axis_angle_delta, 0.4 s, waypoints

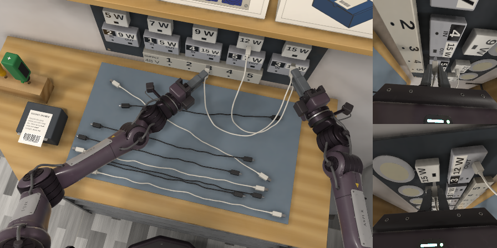R 703 -263 277, 82 58 0, 0 0 -100, 13. L 699 -8 177, 82 -57 1, -1 0 100, 13. Base. Camera 149 -68 1202, 35 7 -93, 21 -98 0

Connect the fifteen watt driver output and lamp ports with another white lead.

right position: 1.3 -0.1 0.1; rotation: -0.38 0.44 -0.81 0.2; gripper: 0.0
left position: 1.3 -0.5 0.0; rotation: 0.34 0.68 0.65 0.2; gripper: 0.0
base: 0.0 0.0 0.0
